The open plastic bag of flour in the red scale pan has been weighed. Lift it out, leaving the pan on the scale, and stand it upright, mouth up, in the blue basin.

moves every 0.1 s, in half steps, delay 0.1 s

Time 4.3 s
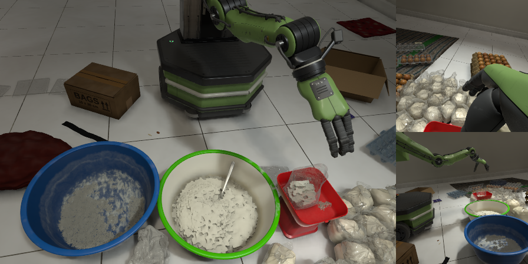C544 R582596357542591504514498401096t515488623i521606624m504606625r487607622e526564445

R500540500e500540500
R500540500e500540500
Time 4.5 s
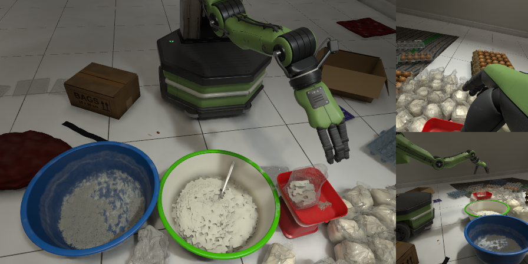C544 R582601357542591504514498401096t515488623i521606624m504606625r487607622e526569445

R500538500e500540500
R500538500e500540500
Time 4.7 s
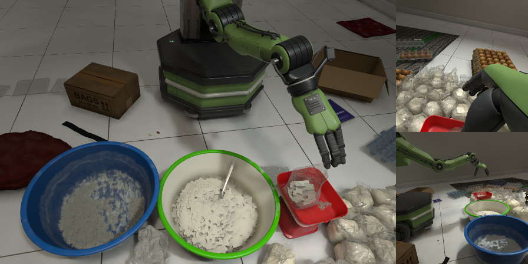C544 R582607357542591504514498401096t515488623i521606624m504606625r487607622e526574445

R500538500e500540500
R500540500e500540500
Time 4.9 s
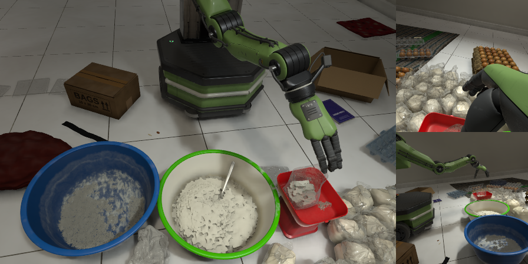C544 R582611357542591504514498401096t515488623i521606624m504606625r487607622e526578445

R500540500e500540500
R500538500e500540500
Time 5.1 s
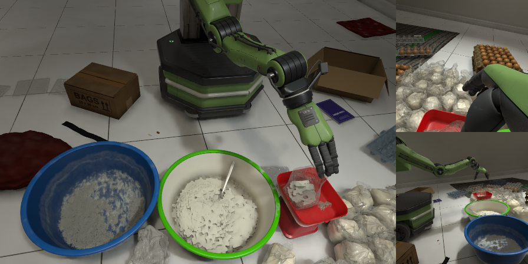C544 R582615357542591504514498401096t515488623i521606624m504606625r487607622e526582445

R500538500e500540500
R500540500e500540500
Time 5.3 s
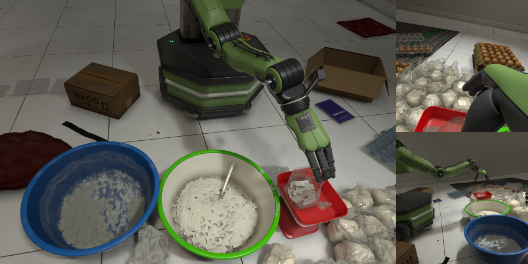C544 R582619357542591504514498401096t515488623i521606624m504606625r487607622e526587445

R500540500e500540500
R500536500e500540500
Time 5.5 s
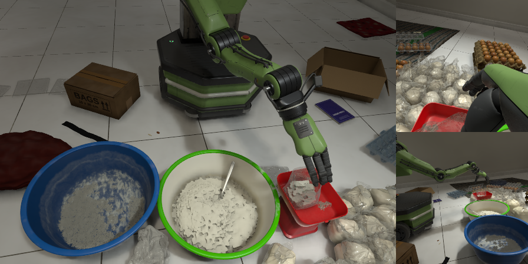C544 R582624357542591504514498401096t515488623i521606624m504606625r487607622e526591445

R500528500e500538498
R500514500e500524498
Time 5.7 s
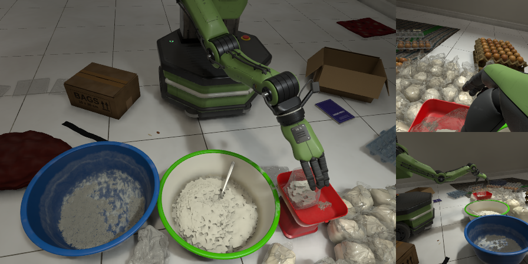C544 R582628357542591504514498401096t515488623i521606624m504606625r487607622e526596445

R500504500
hold
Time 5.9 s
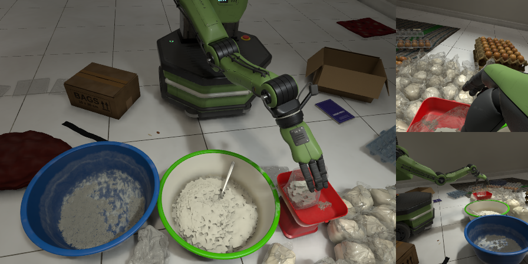C544 R582629357542591504514498401096t515488623i521606624m504606625r487607622e526599445

hold
hold
hold
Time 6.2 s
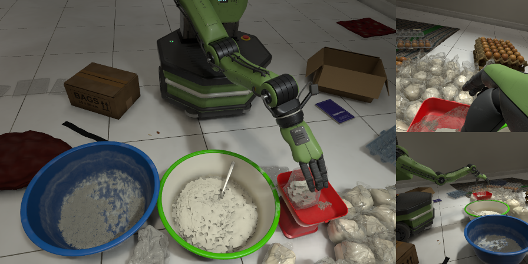C544 R582629357542591504514498401096t515488623i521606624m504606625r487607622e526599445

R506522498
R510546497
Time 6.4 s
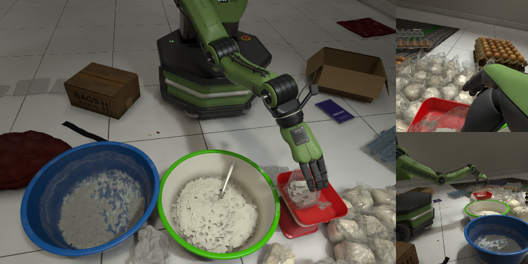C544 R582629357542591504514497401096t515488623i521606624m504606625r487607622e526599445

R514560497
R516564499
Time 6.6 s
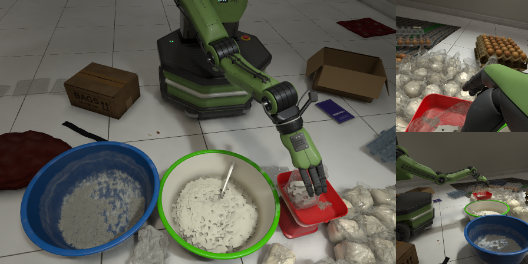C544 R583636357542591504514498401096t515488623i521606624m504606625r487607622e526598445

R514560501
R512552501
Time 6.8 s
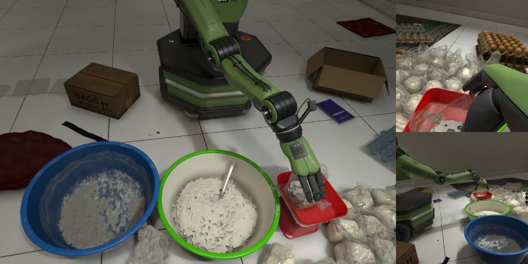C544 R585643357542591504514498401096t515488623i521606624m504606625r487607622e526597444

R510540501500502500500
R506528500
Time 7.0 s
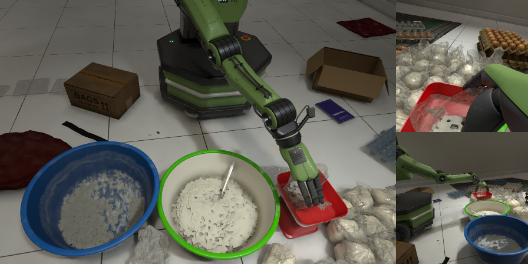C544 R587648357542591504514498401096t515488623i521606624m504606625r487607622e527596443

R502514498
R500506498
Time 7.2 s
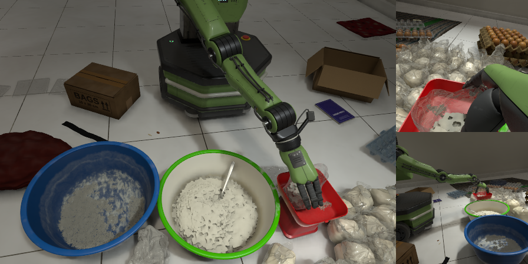C544 R587650357542591504513498401096t515488623i521606624m504606625r487607622e527594442

hold
hold
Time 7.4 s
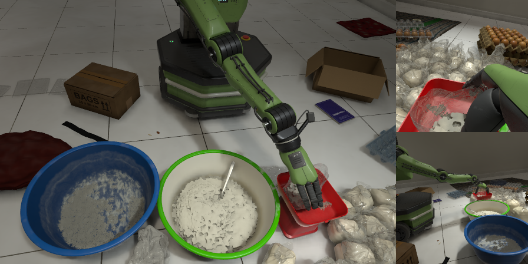C544 R587651357542591504513498401096t515488623i521606624m504606625r487607622e527593442

hold
hold
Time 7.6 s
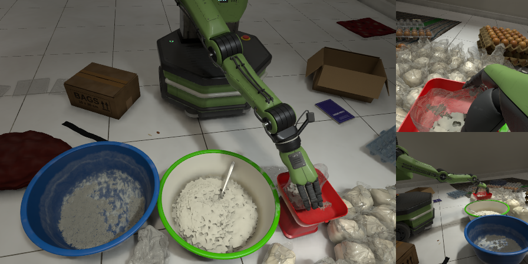C544 R587651357542591504513498401096t515488623i521606624m504606625r487607622e527593441

hold
hold
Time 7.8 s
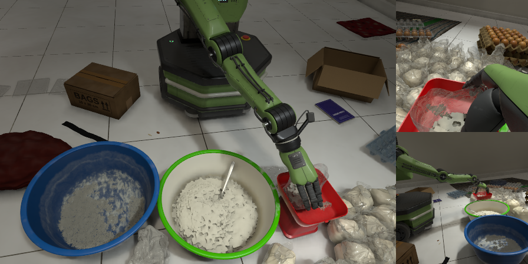C544 R587651357542591504513498401096t515488623i521606624m504606625r487607622e527593441

Rt500505501i500495501m500495500r500495500
hold
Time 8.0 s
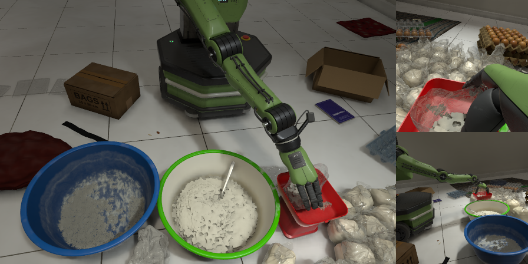C544 R587651357542591504513498401096t515488623i521606624m504606625r487607622e527593441

Ri500494501m500495500r500495500
Rt500506500i500494500m500495500r500495500
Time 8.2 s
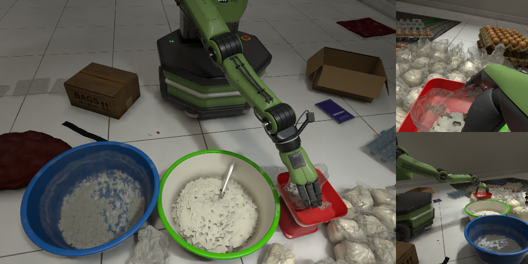C544 R587651357542591504513498401094t515492624i521601625m504602625r488602622e527593441

Rt500506500m500495500r500495500
Rt500506500i500496500m500495500r500495500
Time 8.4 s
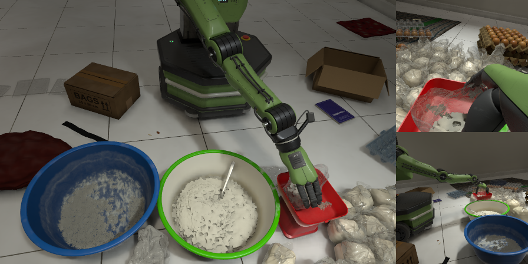C544 R587651357542591504513498401088t515495624i521597626m504599625r488599622e527593441

Rt500506500i500495500m500495500r500495500
Rt500506500i500495500m500495500r500495500
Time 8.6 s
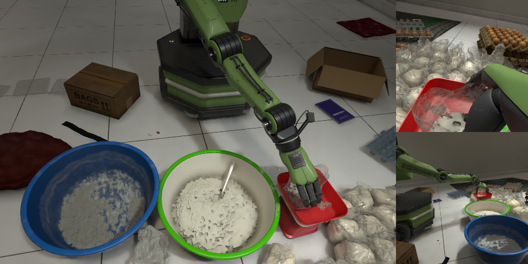C544 R587651357542591504513498401081t515499624i521595625m504596625r488596622e527593442

Rt500506500i500495500m500495500r500495500
Rt500506500i500495500m500495500r500495500
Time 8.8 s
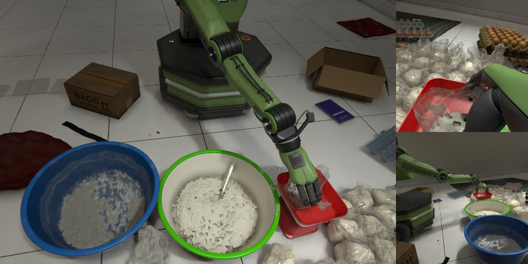C544 R587651357542591504513498401074t515503624i521591625m504593625r488593622e527593442

Rt500506500i500495500m500495500r500495500
Rt500505500i500495500m500495500r500495500
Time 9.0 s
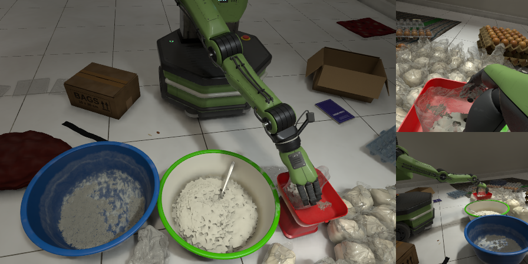C544 R587651357542591504513498401068t515506624i521588625m504590625r488590622e527593442

Rt500505500i500495500m500495500r500495500
Rt500505500i500495500m500495500r500495500
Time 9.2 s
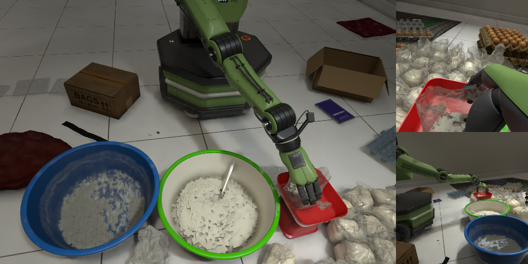C544 R587651357542591504513498401062t515509624i521585625m504587625r488587622e527593442

Ri500495500m500495500r500495500
Rt500504500i500495500m500495500r500495500
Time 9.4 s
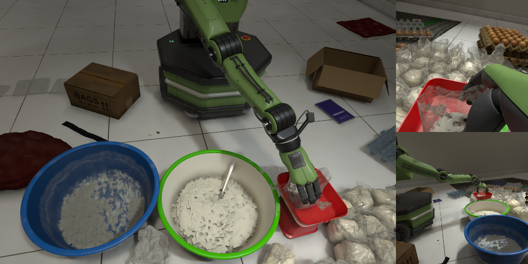C544 R587651357542591504513498401056t515512624i521582625m504584625r488584622e527593442

Rt500504500i500495500m500495500r500495500
Rt500504500i500495500m500495500r500495500
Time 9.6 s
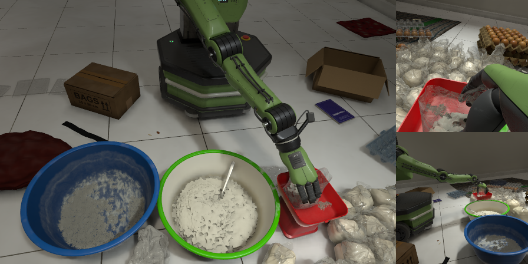C544 R587651357542591504513498401051t515514624i521579625m504581625r488581622e527593442

Rt500503500i500495500m500495500r500495500
Rt500504500i500495500m500495500r500495500
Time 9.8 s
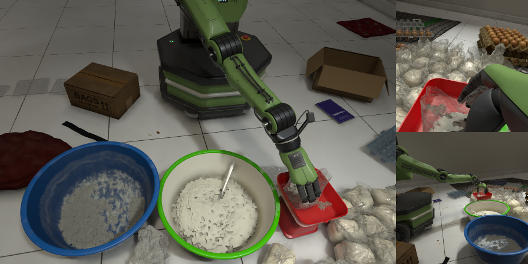C544 R587651357542591504513498401045t515517624i521576625m504578625r488578622e527593442

Ri500495500m500495500r500495500
Rt500504500i500495500m500495500r500495500
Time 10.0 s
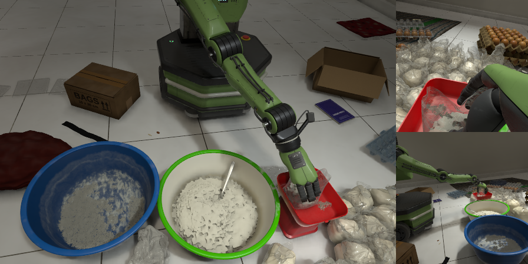C544 R587651357542591504513498401040t515518624i521573625m504575625r488575622e527593442

Rt500504500i500495500m500495500r500495500
Rt500504500i500495500m500495500r500495500
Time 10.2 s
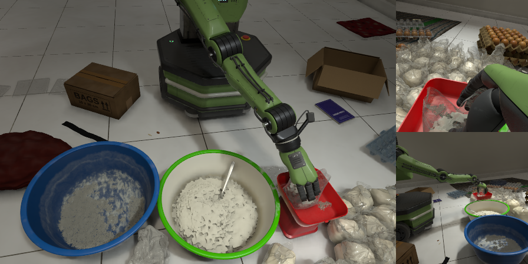C544 R587651357542591504513498401035t515520624i521570625m504572625r488572622e527593442

Rt500504500i500495500m500495500r500495500
Rt500504500i500495500m500495500r500495500
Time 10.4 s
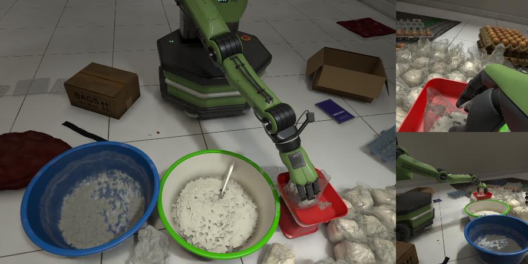C544 R587651357542591504513498401030t515523624i521567625m504569625r488569622e527593442

Rt500504500i500495500m500495500r500495500
Rt500504500i500495500m500495500r500495500
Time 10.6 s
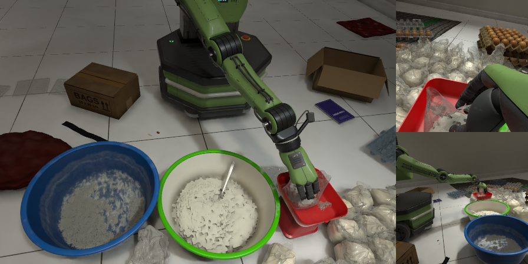C544 R587651357542591504513498401024t515525624i521563626m504566625r488566622e527593442

Rt500504500i500494500m500495500r500495500
Rt500504500i500494500m500495500r500495500
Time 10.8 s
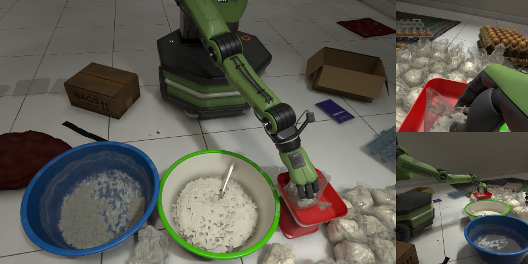C544 R587651357542591504513498401019t515527624i521560626m504563625r488562622e527593442

Rt500505500i500494500m500495500r500495500
Rt500505500i500494500m500495500r500495500
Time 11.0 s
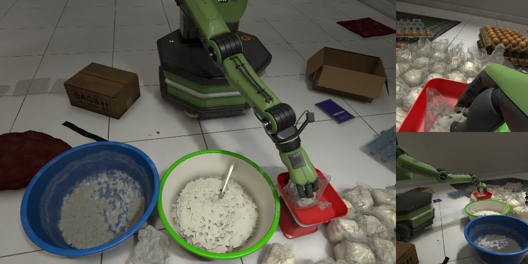C544 R587651357542591504513498401014t515530624i521557626m504560625r488559622e527593442

Rt500505500i500494500m500495500r500495500
Rt499505500i500494499m500495500r500495500
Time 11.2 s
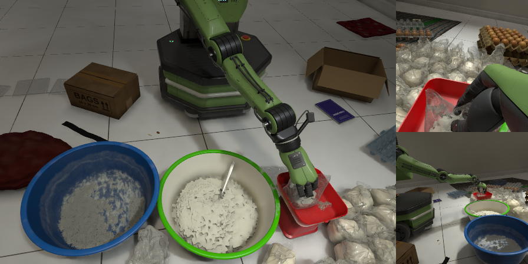C544 R587651357542591504513498401009t516532624i521554626m504557625r488557622e527593442

Rt499505500i500494498m500495500r500495500
Rt500505500m500494500r500495500
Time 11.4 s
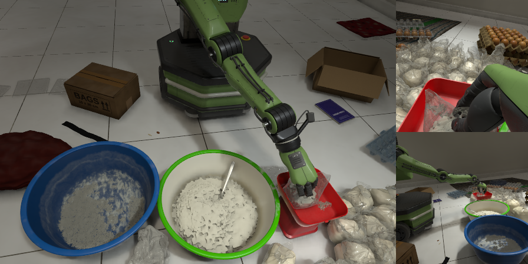C544 R587651357542591504513498401003t515535625i521551626m504554626r488553622e527593442

Rt500507500m500494500r500495500
Rt501507498i500498499m500498498r500496500
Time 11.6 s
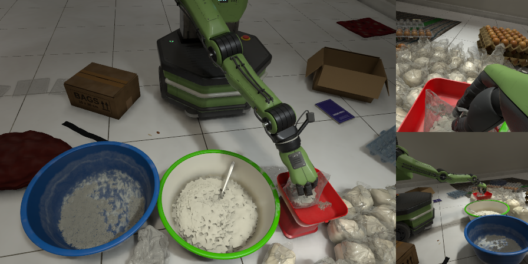C544 R587651357542591504513498401002t515534625i521550625m504552626r488550622e527593442

Rt502516495i499492497m500495497
Rt502524491i498486495m500493496
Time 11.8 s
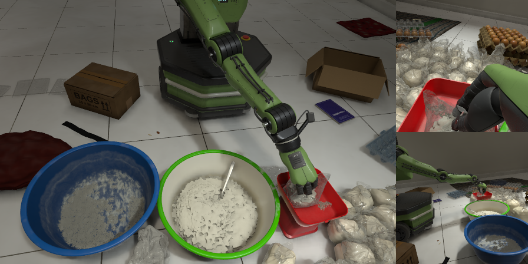C544 R587651357542591504513498401000t515536625i521551626m504550626r488548622e527593442

Rt503526490i498484494m501492497
hold
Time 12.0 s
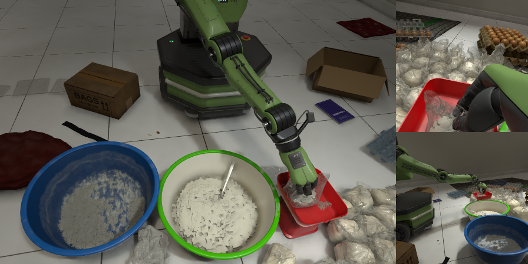C544 R587651357542591504513498401000t514536625i520551626m503550626r488547622e527593441

R500494500
R500486500m500493496
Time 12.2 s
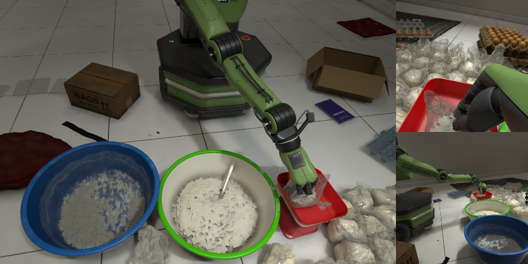C544 R587651357542591504513498401000t514536625i519550625m505550626r488547622e527593441

R500474502500498500500
R500464502
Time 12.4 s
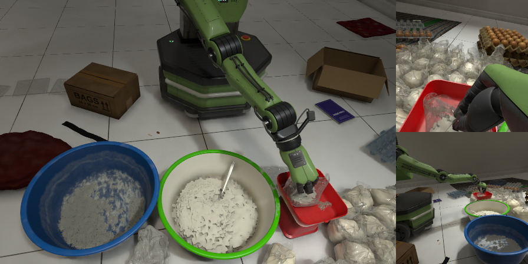C544 R587649357542591504513498401000t514536625i519550625m504549626r488547622e527593442

R500454500500498500500
R500444500500498500500
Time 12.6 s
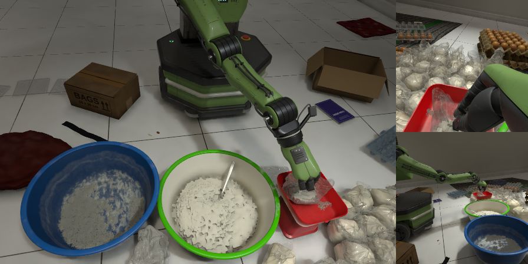C544 R587644357542591504514498401000t513536625i519550625m504549626r488547622e527595443

R496438498
R492442498
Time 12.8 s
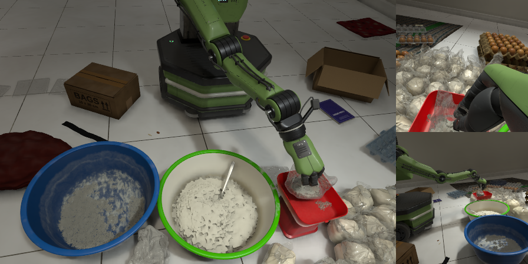C544 R587638357542591504515498401000t513536625i519550625m504550626r488547622e527596444

R490448497
R490458497
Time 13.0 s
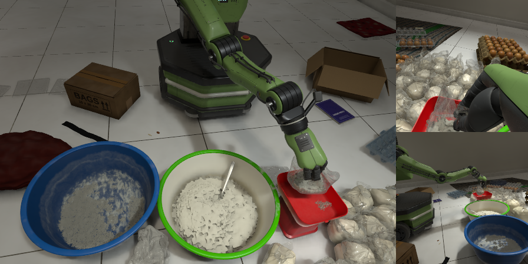C544 R586632356542591504515498401000t512536625i519550625m504550626r488547622e527596444

R492472500
R496488500
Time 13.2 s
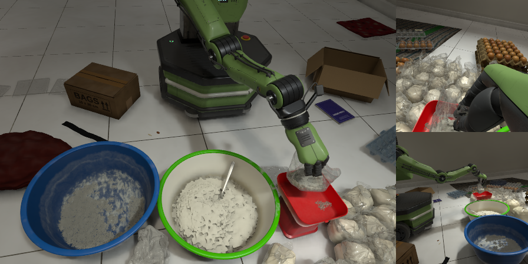C544 R585629356542591504515498401000t512536625i519550625m504550626r488547622e527595443

hold
R500500500
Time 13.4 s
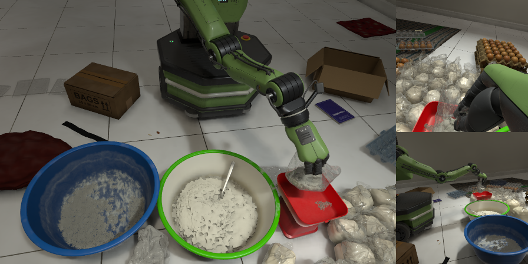C544 R584627356542591504515498401000t511536625i519550625m504550626r488547622e527595443

hold
hold
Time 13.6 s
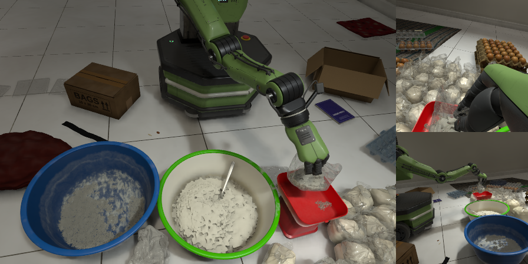C544 R584627356542591504515498401000t511536625i519549625m504550626r488547622e527595443

hold
hold
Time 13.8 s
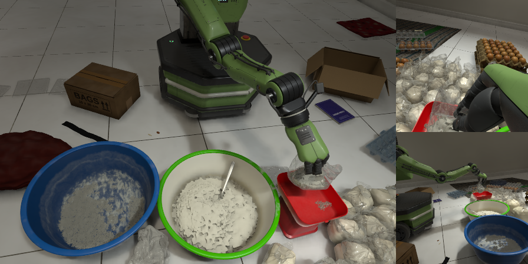C544 R584627356542591504515498401000t513536625i519550625m504548625r488547622e527595443

hold
hold
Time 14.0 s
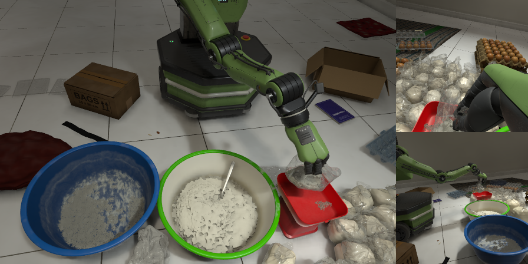C544 R584627356542591504515498401000t513536625i519550625m504548625r488547622e527595443

hold
hold
